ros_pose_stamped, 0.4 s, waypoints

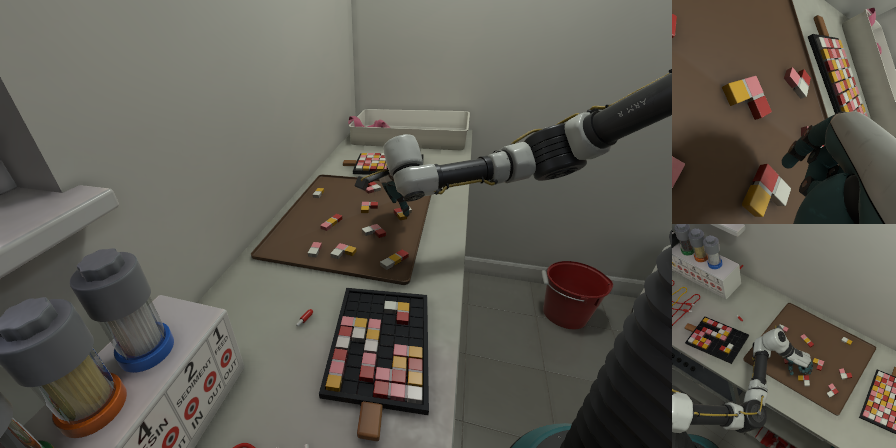R 312 -631 49, -32 -2 -95, 1 -100 1, 39, tips 15 9 124, 15 83 126, 6 43 74, -10 40 66, -22 39 59. Base. Camera 678 130 526, -20 -82 -53, -96 28 -7
pose: {position: {x: 0.3119, y: -0.6313, z: 0.0486}, orientation: {x: 0.987, y: 0.003, z: -0.163, w: 0.008}}
gripper: {position: 0.0388}
thumb: {thumb_x: 0.0146, thumb_y: 0.0094, thumb_z: 0.1243}
index: {index_x: 0.0148, index_y: 0.0834, index_z: 0.1256}
middle: {middle_x: 0.0065, middle_y: 0.0431, middle_z: 0.0740}
ring: {ring_x: -0.0100, ring_y: 0.0403, ring_z: 0.0658}
little: {little_x: -0.0216, little_y: 0.0393, little_z: 0.0591}
base: {forward: 0.0000, left: 0.0000, turn_left: 0.000}

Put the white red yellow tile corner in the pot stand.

pose: {position: {x: 0.3019, y: -0.6435, z: 0.0396}, orientation: {x: 0.986, y: -0.006, z: -0.165, w: 0.010}}
gripper: {position: 0.0389}
index: {index_x: 0.0148, index_y: 0.0836, index_z: 0.1256}
middle: {middle_x: 0.0065, middle_y: 0.0434, middle_z: 0.0734}
ring: {ring_x: -0.0100, ring_y: 0.0401, ring_z: 0.0651}
little: {little_x: -0.0214, little_y: 0.0393, little_z: 0.0591}
